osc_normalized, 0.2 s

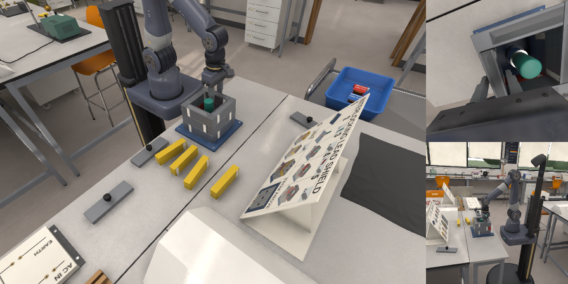R 352 6 117, -1 0 -100, 0 -100 0, 40. Base. Camera 820 -595 644, -44 54 -72, 79 61 -3

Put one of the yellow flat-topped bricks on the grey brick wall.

[0.002, -0.005, 0.094, 0.000, 0.000, 0.000, 0.27, 0.000, 0.000, 0.000]
